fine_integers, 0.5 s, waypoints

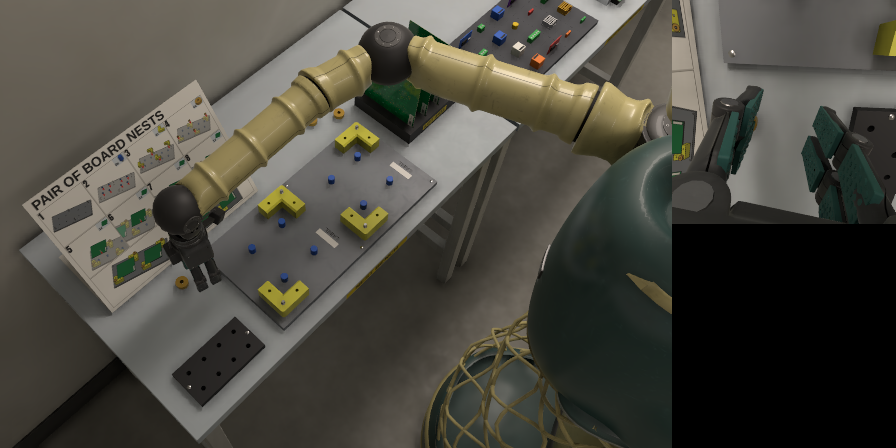R 814 177 78, -1 0 -100, -83 56 0, 48. Base. Camera 323 639 1317, 20 -46 -86, -92 -39 0
81376,17746,7756,14630,-27734,-28,4834,0,0,0

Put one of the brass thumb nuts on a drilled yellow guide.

86425,19001,6797,21719,-22704,-11,4565,3,0,-4
